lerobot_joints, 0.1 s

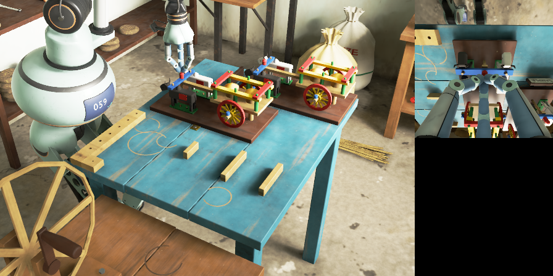R joints -25 4 137 -11 29 -25, 273 131 131, 3 -1 -100, 50 87 1, 0, tips 0 -8 148, 7 4 148, -7 4 148. Torso joints 224. Base. Camera 1051 -1023 849, -41 70 -58, 86 51 -1
{"j1.pos": -25.2, "j2.pos": 4.3, "j3.pos": 136.8, "j4.pos": -11.2, "j5.pos": 28.9, "j6.pos": -25.4, "grip.pos": 0, "thumb_x.pos": 0.0, "thumb_y.pos": -7.9, "thumb_z.pos": 147.6, "index_x.pos": 6.8, "index_y.pos": 4.2, "index_z.pos": 148.0, "middle_x.pos": -7.2, "middle_y.pos": 4.0, "middle_z.pos": 147.8, "t1.pos": 223.6, "forward.pos": 0.0, "left.pos": 0.0, "turn_left.pos": 0.0}

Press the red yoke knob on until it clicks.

{"j1.pos": -25.2, "j2.pos": 4.3, "j3.pos": 136.8, "j4.pos": -11.2, "j5.pos": 28.9, "j6.pos": -25.4, "grip.pos": 0, "thumb_x.pos": 0.0, "thumb_y.pos": -3.4, "thumb_z.pos": 145.0, "index_x.pos": -0.7, "index_y.pos": -0.3, "index_z.pos": 144.5, "middle_x.pos": 0.9, "middle_y.pos": -0.8, "middle_z.pos": 144.0, "t1.pos": 223.6, "forward.pos": 0.0, "left.pos": 0.0, "turn_left.pos": 0.0}
